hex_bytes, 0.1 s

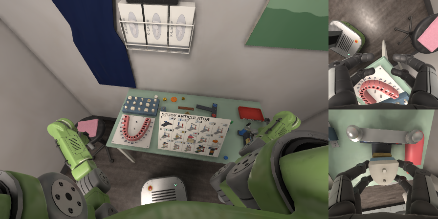R 613 760 279, 10 99 -1, 97 -10 -23, 55, tips 18 -35 147, 18 36 146, -18 27 145, -18 -27 145. L -465 748 235, 0 100 0, -69 0 72, 37, tips 18 26 130, 18 -26 131, -18 -26 130, -18 26 130. Base. Head -7 56. Camera 1675, 0 83 56, 100 0 0

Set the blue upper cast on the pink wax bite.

7FE7FC81E800800800ADC800800800800800800800800800800800800800800800800800800B63800800800800800800800800800800800800800800800800800
